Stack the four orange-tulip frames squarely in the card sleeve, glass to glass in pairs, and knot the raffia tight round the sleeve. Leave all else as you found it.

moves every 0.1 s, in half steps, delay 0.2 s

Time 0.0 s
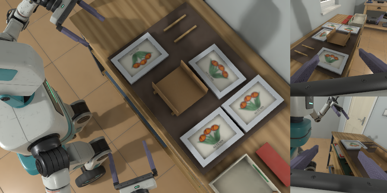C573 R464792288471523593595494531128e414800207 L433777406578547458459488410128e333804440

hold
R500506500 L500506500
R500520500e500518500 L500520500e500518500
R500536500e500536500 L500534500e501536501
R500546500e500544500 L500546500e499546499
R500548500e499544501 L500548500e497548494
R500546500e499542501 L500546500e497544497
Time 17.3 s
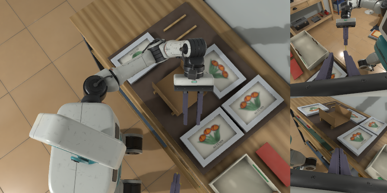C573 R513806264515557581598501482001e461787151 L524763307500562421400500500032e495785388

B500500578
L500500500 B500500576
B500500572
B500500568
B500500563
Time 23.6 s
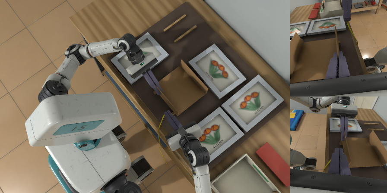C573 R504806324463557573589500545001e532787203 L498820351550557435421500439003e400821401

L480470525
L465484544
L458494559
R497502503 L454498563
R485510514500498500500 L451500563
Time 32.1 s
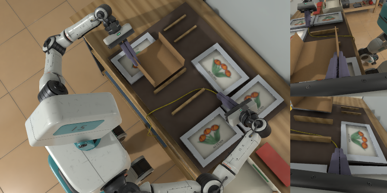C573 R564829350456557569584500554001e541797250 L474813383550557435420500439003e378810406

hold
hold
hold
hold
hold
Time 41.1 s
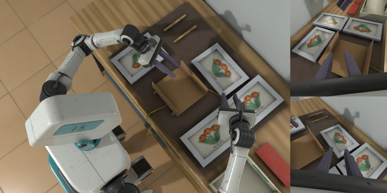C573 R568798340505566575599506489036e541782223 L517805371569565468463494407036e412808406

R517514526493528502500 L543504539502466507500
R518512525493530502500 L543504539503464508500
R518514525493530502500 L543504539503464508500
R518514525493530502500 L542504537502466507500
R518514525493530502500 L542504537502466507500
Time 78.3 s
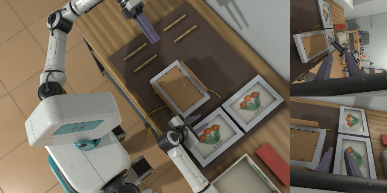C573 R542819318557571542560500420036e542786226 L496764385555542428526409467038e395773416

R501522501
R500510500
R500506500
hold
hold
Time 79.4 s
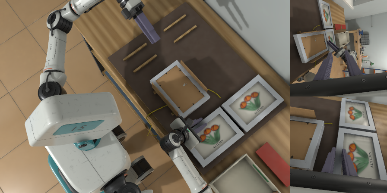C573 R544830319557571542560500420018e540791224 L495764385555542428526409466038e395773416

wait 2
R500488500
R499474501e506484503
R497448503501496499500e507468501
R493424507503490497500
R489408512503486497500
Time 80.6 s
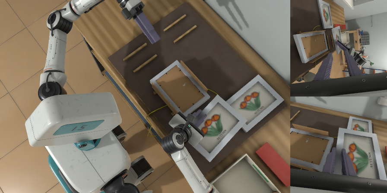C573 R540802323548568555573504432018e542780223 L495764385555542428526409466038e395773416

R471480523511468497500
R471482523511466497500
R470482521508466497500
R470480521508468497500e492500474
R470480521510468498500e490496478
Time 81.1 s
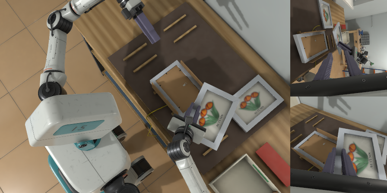C573 R532795329529561574590508458018e539780215 L495764385555542428526409466038e395773416

R470482521510468498500
R470480521511468497500
R470480519511468497500
R470480519511468497500
R470480519511468497500
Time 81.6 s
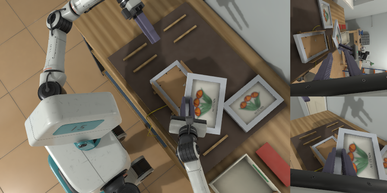C573 R523790335504553585599510489018e537780210 L496764385555542428526409466038e395772416

R470480519510468495500
R468480517508468497500
R468480517511470497500
R470480516511470497500
R470482516511468497500
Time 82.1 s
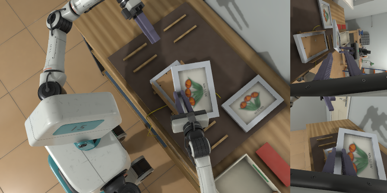C573 R515785340477545586597508521018e538784213 L495764385555542428526409466038e395772416

R470480516511468497500
R470482516511468497500
R471482514511470497500
R477484511510476498500
R483488507510482498500
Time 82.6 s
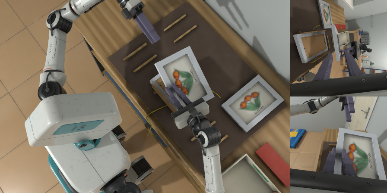C573 R506780345452537579586503551018e540789223 L495764385555542428526409466038e395772416

R490494502
R497496500503498500500
hold
hold
L513510485500500503500
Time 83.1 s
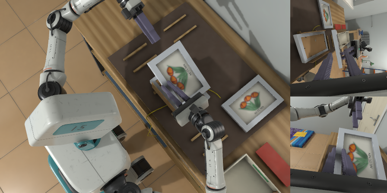C573 R503778346443534575580500560018e541792230 L495764385555542428526409466038e395772416

L525520469497500506500
L537528456497500506500
R500500500501498499500 L540530453
L532526459
R500498500 L521518473
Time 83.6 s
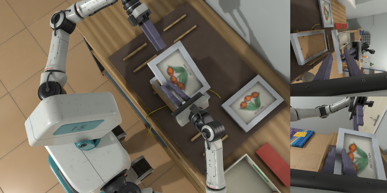C573 R503778346443534575580500560018e541792230 L502769378554543428529410467038e399773415

L509508487
hold
hold
L499498501499500501462
hold
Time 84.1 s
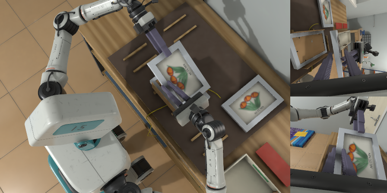C573 R503778346443534575579500561018e541792230 L506772373554543428529410467038e402775415

L500500500500500500500
hold
hold
hold
hold
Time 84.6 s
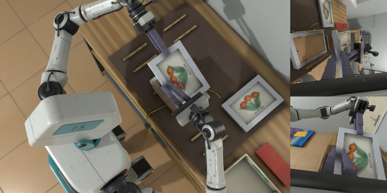C573 R503778346443534575579500561018e541792230 L506772373554543428529410468015e402775415

hold
hold
hold
R500500500500500500521
hold
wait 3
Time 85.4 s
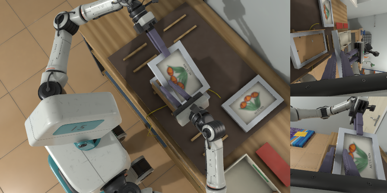C573 R503778346443534575579500561038e541792230 L506772373553544428530410467015e402775415

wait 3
R501494499
R505484494
R512476484
R523474472499502499500
R536484457496504499500
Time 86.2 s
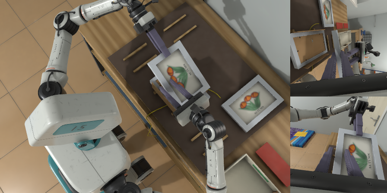C573 R504776345443534575579500561039e541791230 L506772373553544428530410467015e402775415

R547500442496504499500
R561512439496504496500 L499506501497500497500
R572510447491508495500 L497522506494500495500
R580506459490510493500 L494544513490500491500
R584504463488510492500 L490564520486500485500
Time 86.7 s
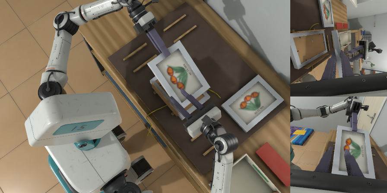C573 R515774333446537576581500558039e539789219 L506773373554544428529410467015e401775415

R587504466488510492500 L487574523485500484500
R590502466488512492500 L487576523484500485500e460550494
R579502469488510492500e503476500 L490568520487500488500e473536494
R558502477491508495500 L492552515491500489500e484532494
R535500485494506497500 L495530509494500492500
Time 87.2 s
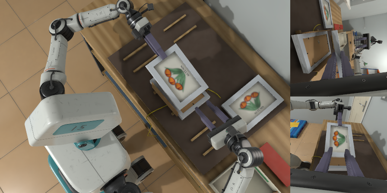C573 R539775322457548576587500550039e539785216 L503790378558528423518404479015e392788415

R514500494 L497512503
R503500500
hold
hold
L500498500
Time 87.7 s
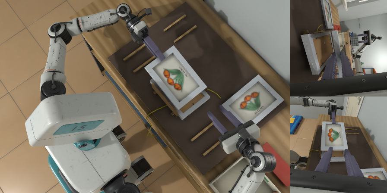C573 R548775318461553575589500546039e539782216 L502798380559522422513402483015e389793414

hold
L500496500
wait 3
L500504500
L500512500497502497500
L500524500
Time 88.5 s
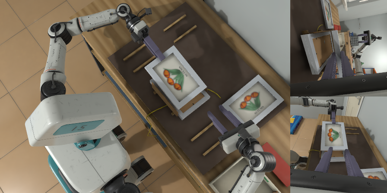C573 R548775319461553575589500546039e539782216 L502798380559522422513402483015e389792414

L500532500
L500538500
L500536500499500499517
L500532500501500501500
L500526500506500505500
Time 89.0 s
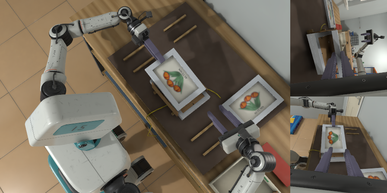C573 R548775319461553575589500546039e539782216 L502805381559521422512402483015e390796413

L497532500512500511500
L497536500515500511500
L499536501515500511500
L500530500510500509500
L501524499507500507500
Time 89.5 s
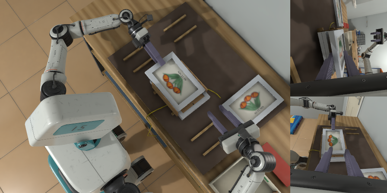C573 R548775319461553575589500546039e539782216 L501815381557531424518405475032e390796413

R501500501499500499497 L500516500506500505500
R507506507499508499500 L500508500
R516512515497516500500 L497502503
R527520524493524502500 L488498513
R534524534492532503500 L477498528
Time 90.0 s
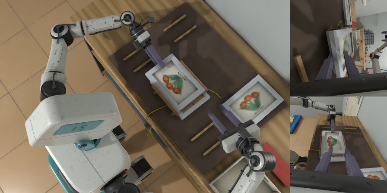C573 R548776319463553576590500544039e539781216 L501821381555539426524408469032e391795413

R537526536493536502500 L475498534
R537526533492536500500 L476494532
R538526532492536500500 L484480521503500500500
R537526533493536502500 L493468507503498500500
R538526532493536502500 L504476496501498501500
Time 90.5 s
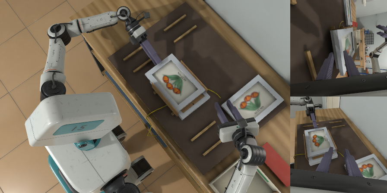C573 R557783328485559579599504516036e539781216 L496820387555539426524408469032e388794413

R537526531492536500500 L513492485
R537528531490536502500 L521500473
R538528529490536502500 L525500466
R538526529492536500500 L525500466
R536526529493536502500 L522500469
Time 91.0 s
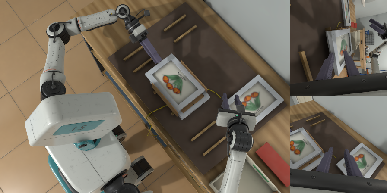C573 R568790337511565575598506481036e541780222 L498815385555541427525409468032e388792414

R536526529493536502500 L516500479
R537526528492536500500 L508500488
R535526526490536502500
R534528528492536503500 L499498501
R534526528492536500500 L492490512
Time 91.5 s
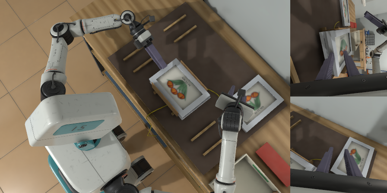C573 R578797345533571562586504449036e544778235 L503815379556541427525409468032e392793414

R532524524492536500500 L486476522
R525520520494528500500 L481454524
R518514513496520499500 L483434522
R510506507497510500500 L485424519499502499500e497466506
L489422515e503468506
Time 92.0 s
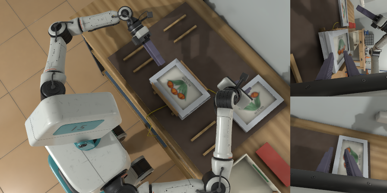C573 R587804352549576543565501424036e543776253 L500810382556541427525409468032e390791414

L491436510
L495454506
L497476506
hold
hold
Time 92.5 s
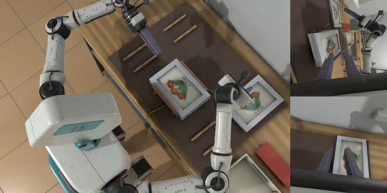C573 R588805353551577539561500421036e543776256 L497791386555540427524408468032e390784415

hold
hold
hold
L501502499
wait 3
R503520503 L499484499500500500507
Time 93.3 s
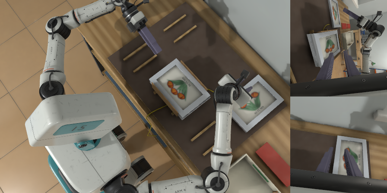C573 R588805353551577539562500421036e543776255 L497791386555540427524408468032e390784415

R507542507 L496462499
R512566508 L497440497501500501500
R515578511 L496428496
R515578511 L496420496501500501500
R509566508e497522500 L494422497501500501500
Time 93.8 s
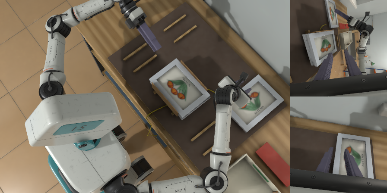C573 R590816354551577539562500421036e543780256 L497781386555540427524409468039e391781415

R504544504 L494436497501500501500
R503524500 L497456497507502495500
R500512500 L499478499525518469500
R500504500500500500465 L500492500545536441500
R500502500 L500500500554542428500
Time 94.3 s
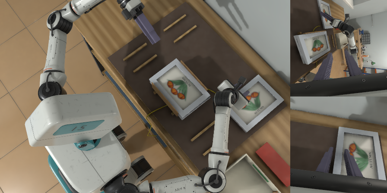C573 R592829356551577539562500421036e542786256 L495764385555543428520410462039e395773416

L500502500552540431500
L500500500530524457500
L500500500511508485500
hold
L500500500
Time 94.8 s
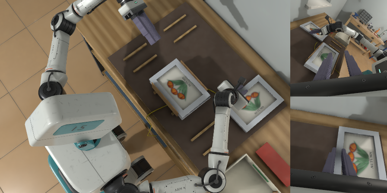C573 R592830356550577539562500421018e542786256 L495764385555542428462436433039e398777416

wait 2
R500488500 L500500500522518469500
R499474499 L500500500548536438500e506506500
R493446499501496499500 L500500500556542426500
R482424500503490497500 L499500499556544426500
R473410500503486497500 L499500499556544426500
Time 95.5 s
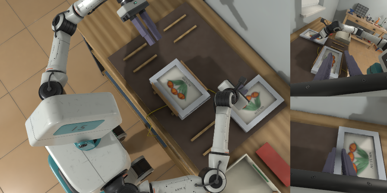C573 R592828356550577539561500421018e542785256 L496764385555542428440460430039e399778415

R467406500504484498500 L500500500556542426500
R463414499506480500500 L499500499556542426500
R456428498507478498500 L500500500556542426500
R449450497508474497500 L500500500557544428500
R440470497508470497500 L499500499557544428500
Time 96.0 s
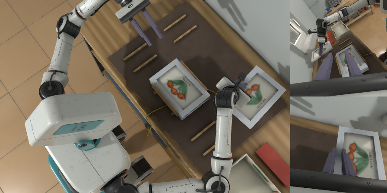C573 R584805356544575550572503431018e543777251 L495764385555542428418545464039e402782415

R436480496510468498500 L501500499557542425500
R433482496510466498500 L500500500552540431500
R435480495510466498500 L499500499532524459500
R435480495510468498500 L500500500511508485500
R435480495508468497500
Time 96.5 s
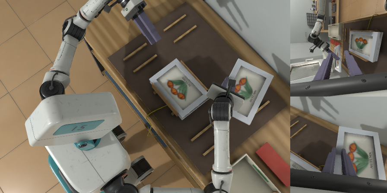C573 R568796355529568567589507455018e544778240 L495764385555542428468590528039e407787414

R435480495508468497500
R433480494510468498500
R433480494510468498500
R433480494510466498500
R433482491510466498500
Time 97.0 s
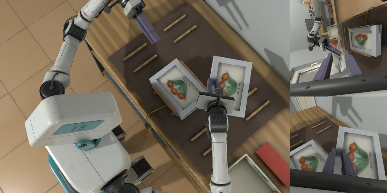C573 R549791353506561579598509485018e543781232 L496764385555542428475591533039e407787413

R433480491510468498500
R433480491510468498500
R433480491510468498500
R433480491511468497500
R434480489511468497500
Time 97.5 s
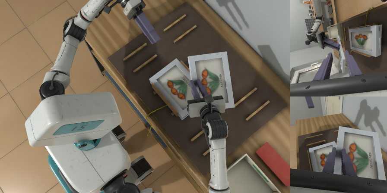C573 R530786351480553582598508518018e542785229 L496764385555542428474591533039e407787413

R434480489510468498500
R433480488511468499500
R436482488511468499500e501510514
R447486490510474498500 Le493496502
R463488493507482498500
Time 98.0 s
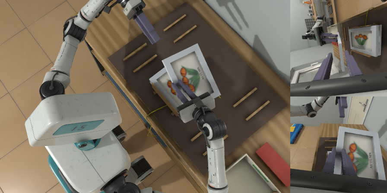C573 R512780348456546577588504548018e542789231 L496764385555542428474591533039e407787413

R481494497504490498500
R496498499
hold
hold
hold
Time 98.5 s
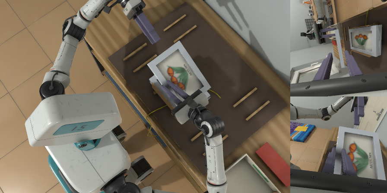C573 R503778346445542572579500561018e542790234 L496764385555542428474591533039e407786414

hold
L512510484500500503500
L525522469499498504500
L537530456497498503500
L540532450497500503500
L532526459
L521516471
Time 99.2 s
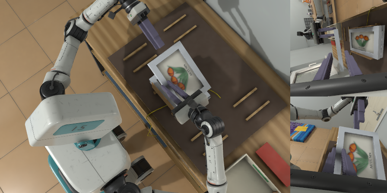C573 R503778346445542572579500561018e542790234 L501768379555542428472590532039e409789413

L509506487
L503502497
L500500500
L500500500500498500461
hold
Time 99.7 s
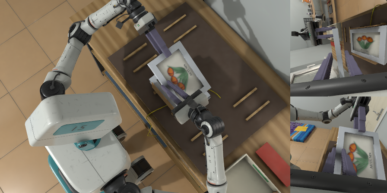C573 R503778346445542572579500561018e542790234 L506772373554543428471590532039e412791412

L500500500500500500500
hold
hold
hold
hold
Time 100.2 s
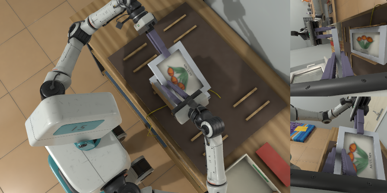C573 R503778346445542572579500561018e542790234 L506772372555543428471590532015e412791412

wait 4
L499498499
hold
hold
hold
R499500501500500500521
hold
hold
R500500500
L500496500
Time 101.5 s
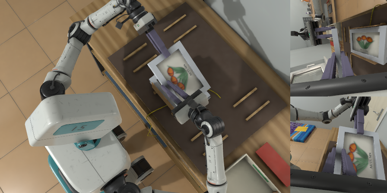C573 R503778346445542572579501561018e542790234 L506772373555543428471590532015e412791412

hold
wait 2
R503494497
R505484494
R513476485
R523472472500502500500
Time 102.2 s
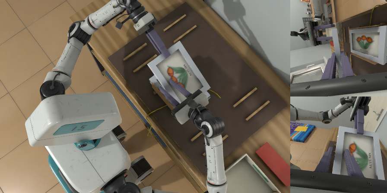C573 R503778346445542572579500561039e542790234 L506772372554544428471590532015e412791412

R536482457499504499500
R549500442497504497500
R561512439497504497500
R572510447496508496500
R580506456493510496500
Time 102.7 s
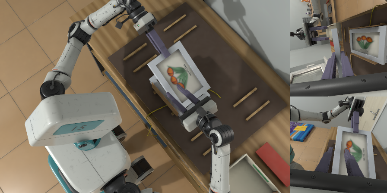C573 R511773336447544573581500559039e541787226 L506772372554544428471590532015e412791412

R584504463493510496500
R587504466493510496500 L500498500485490516500
R589502464493512496500 L500498500463472544500
R578502468493510496500 L500496500448460564500
R560502476496508496500 L500496500444458571500
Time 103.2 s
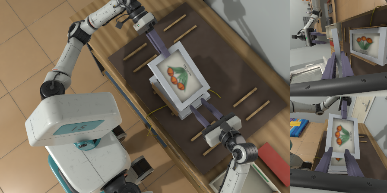C573 R534775324455549575586500552039e539786218 L506772372554544428465589528015e412791412

R536502487497506497500 L500498500443458572500
R514500494 L500498500443456572500
L499498501443456572500
R499500501 L500498500443456572500
L500498500443456572500
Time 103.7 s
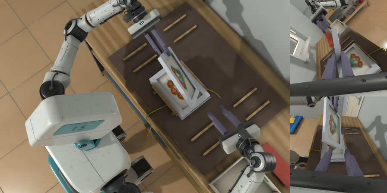C573 R548775318461553575589500546039e539783217 L506772372554544428418545465015e408787413

L500498500443456572500
L500498500443456572500e485478505
Re500494497 L500496500443456572500
L499496501443456572500
L499498501444456571500
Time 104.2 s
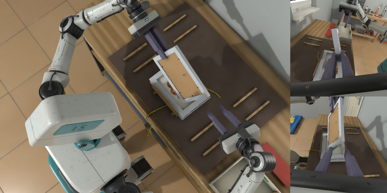C573 R548775318461553575589500546039e540784217 L506772372554544428441459431015e405781415

L500500500444456571500
L501498499443458572500
L497506503453468555500
L495522509474484520500
L492544515486496495500
